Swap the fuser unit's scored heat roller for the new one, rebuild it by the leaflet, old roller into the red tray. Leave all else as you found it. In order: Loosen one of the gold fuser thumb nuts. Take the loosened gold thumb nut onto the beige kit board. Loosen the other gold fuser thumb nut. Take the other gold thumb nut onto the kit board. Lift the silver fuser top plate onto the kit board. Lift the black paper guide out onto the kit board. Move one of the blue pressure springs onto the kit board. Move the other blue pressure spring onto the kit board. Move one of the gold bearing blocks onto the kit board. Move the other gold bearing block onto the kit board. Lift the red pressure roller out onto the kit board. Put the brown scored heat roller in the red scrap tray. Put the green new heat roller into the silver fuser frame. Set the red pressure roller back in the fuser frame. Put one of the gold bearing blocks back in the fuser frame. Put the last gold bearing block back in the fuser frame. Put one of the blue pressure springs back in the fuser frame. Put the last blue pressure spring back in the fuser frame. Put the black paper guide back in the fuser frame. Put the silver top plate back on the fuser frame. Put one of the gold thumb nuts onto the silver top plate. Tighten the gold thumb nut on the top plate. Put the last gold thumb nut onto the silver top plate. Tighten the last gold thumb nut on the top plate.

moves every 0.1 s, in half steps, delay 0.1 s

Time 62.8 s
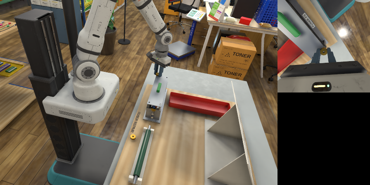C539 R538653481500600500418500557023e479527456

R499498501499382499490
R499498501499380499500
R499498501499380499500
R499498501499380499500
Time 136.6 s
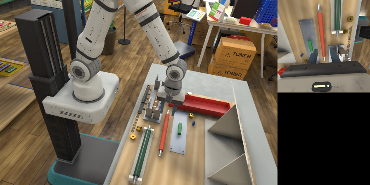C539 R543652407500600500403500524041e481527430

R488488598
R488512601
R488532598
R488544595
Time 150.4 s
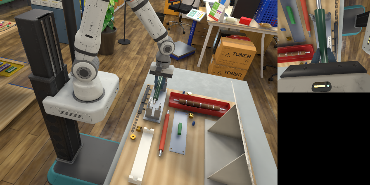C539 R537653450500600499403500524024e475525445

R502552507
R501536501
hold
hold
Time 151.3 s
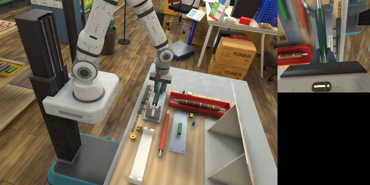C539 R537661451500600500403500525024e482527446

R497510500
R499510499
R500510500
R501510501
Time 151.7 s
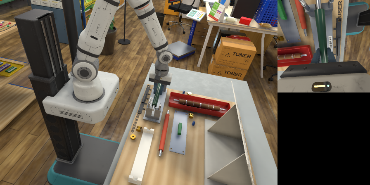C539 R537663451500600500403500524024e484528446

R500510500
R499510499
R500512500
R500512500
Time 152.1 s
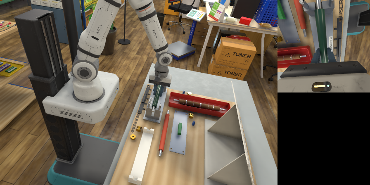C539 R537665451500600500403500524024e486529446

R500510500
R500510500
R500510500
R500510500
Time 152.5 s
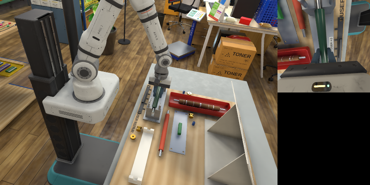C539 R537668451500600500403500524024e489530446

R500510500
R500510500
R500512500
R499512499
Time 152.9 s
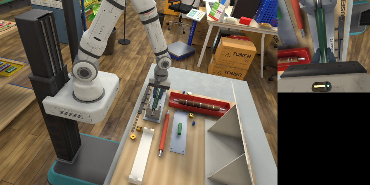C539 R537670451500600500403500524024e491531447

R499510499
R499510501
R499510501
R500510500
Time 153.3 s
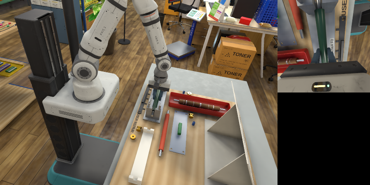C539 R537673451500600500403500524024e494532447

R500510500
R500512500
R500512500
R500508500
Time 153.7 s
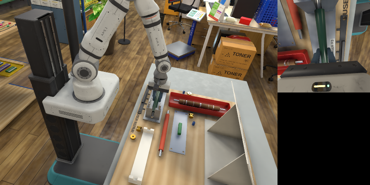C539 R537675451500600500403500524024e496533447

R500498500
hold
hold
hold
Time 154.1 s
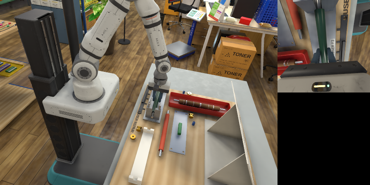C539 R537676451500600500403500524024e496533447

hold
hold
R500500500500500500516
hold
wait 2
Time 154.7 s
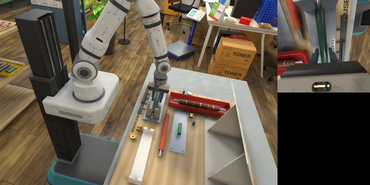C539 R537676451500600500403500524037e496533447

R499496499
R499480499
R499460499
R500440494
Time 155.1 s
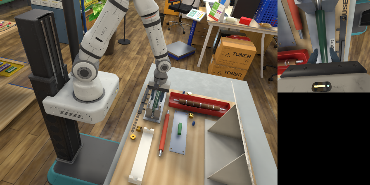C539 R537672450500600500403500524040e492531447

R501428484500500500497
R504424460
R508428436
R510440416
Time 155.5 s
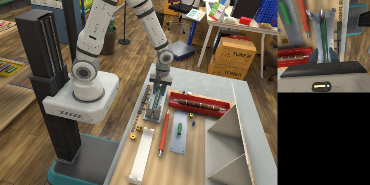C539 R538656443500600500403500525037e479526443

R510450408
R511462403
R511474398
R512490396
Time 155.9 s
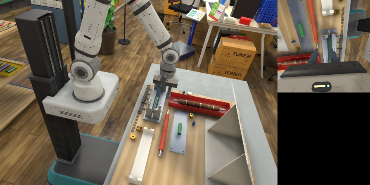C539 R540648423500600501403500525037e474525437

R512506396
R512528402
R510550411
R508574433
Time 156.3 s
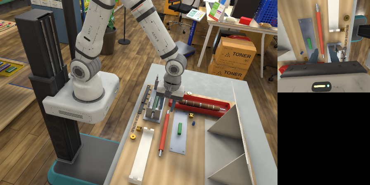C539 R542653403500600501403499525037e482528428

R506584456
R504574479
R501552490
R499526499
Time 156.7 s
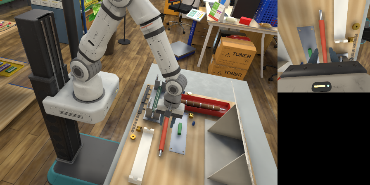C539 R543667397500600501403499525037e492534421

hold
R500500500
hold
R501504501
R502518507
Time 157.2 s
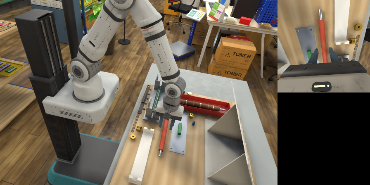C539 R543668397500600500403500525037e493535421

R503532514
R503540517
R503540517
R502540510
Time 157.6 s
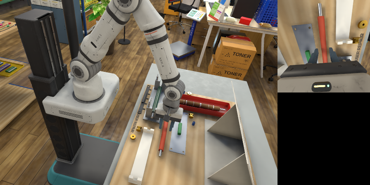C539 R544675400500600500403500525037e499538420

R502538504
R500526500
R500512500
hold
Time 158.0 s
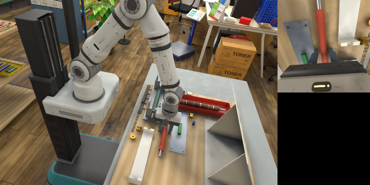C539 R544681401500600500403500524037e503541418

hold
R500500500500498500463
hold
hold
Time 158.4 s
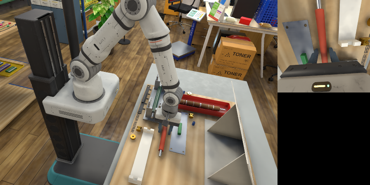C539 R544682401500600500403500524031e503541418

hold
hold
hold
R500494500
R500478500
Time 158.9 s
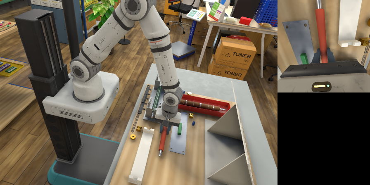C539 R544682401500600500403500524021e503541418

R500456500
R499426501
R499402504
R496392519
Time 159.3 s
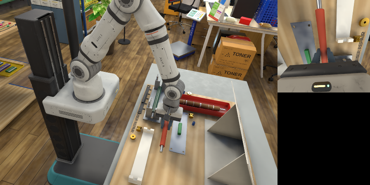C539 R544671401500600500403500524021e497537421

R494396536
R492408555
R490422572
R489438588
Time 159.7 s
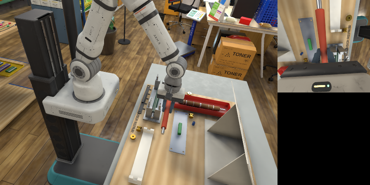C539 R542649411500600500403500524021e478526433

R488452598
R486468605
R485486607
R486510605
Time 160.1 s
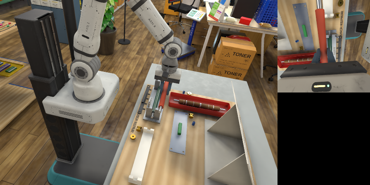C539 R540642432500600499403500524021e469523440

R486536599
R490562581
R493576557
R497570530
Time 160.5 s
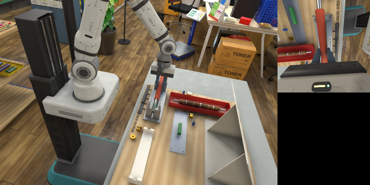C539 R537651448500600499403500524021e472524444

R499552513
R500528503
hold
hold
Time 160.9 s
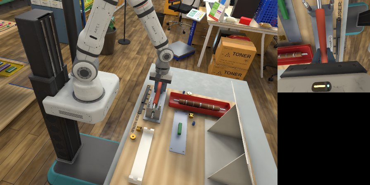C539 R537660451500600500403500524021e482527446

hold
R497500500
R497504500
R499508501
R500510500
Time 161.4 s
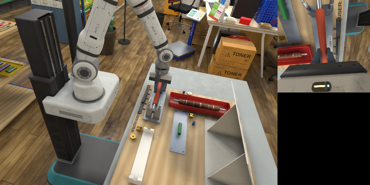C539 R537661451500600500403500524021e483527446

R500510500
R500508500
R500508500
R500510500
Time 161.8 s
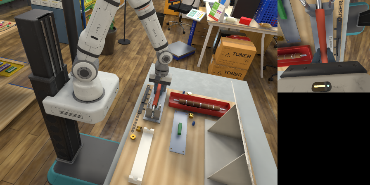C539 R537663451500600500403500524021e485528446

R500510500
R500510500
R500510500
R500508500
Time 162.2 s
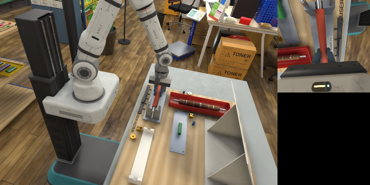C539 R537666451500600500403500524021e487529446

R500508500
R499510499
R499510499
R500510500
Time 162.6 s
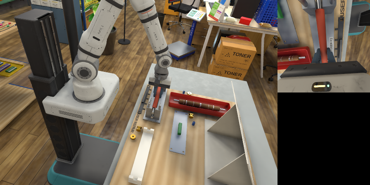C539 R537668451500600500403500524021e489530446

R499508501
R499508501
R500498500
hold
